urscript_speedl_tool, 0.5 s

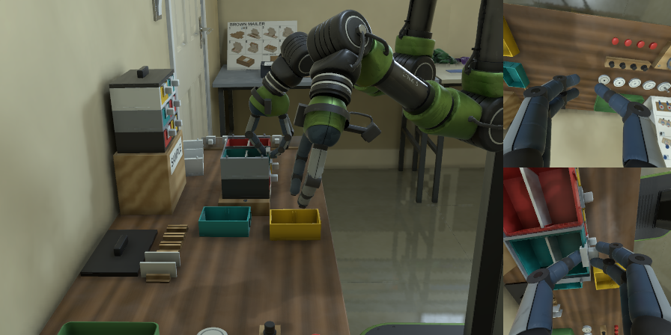R 30 403 1197, -1 100 5, 99 2 -10, 13, tips 0 -14 144, 12 21 147, -12 11 145. L 71 326 762, -25 97 2, -4 1 -100, 21, tips 0 20 145, 12 -19 147, -12 -19 147. Base. Camera 542, -1 35 94, 100 3 0

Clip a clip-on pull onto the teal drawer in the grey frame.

speedl(in_tool([0.000, 0.001, 0.009, 0.00, 0.00, 0.00]), a=5) # right
rq_move(255) # right
set_thumb([0.000, 0.000, 0.000]) # right
set_index([0.000, 0.000, 0.000]) # right
set_middle([0.000, 0.000, 0.000]) # right
speedl(in_tool([0.000, 0.000, 0.000, 0.00, 0.00, 0.00]), a=5) # left
rq_move(211) # left
set_thumb([0.000, 0.000, 0.000]) # left
set_index([0.000, 0.000, 0.000]) # left
set_middle([0.000, 0.000, 0.000]) # left
set_base([0.000, 0.000, 0.000])
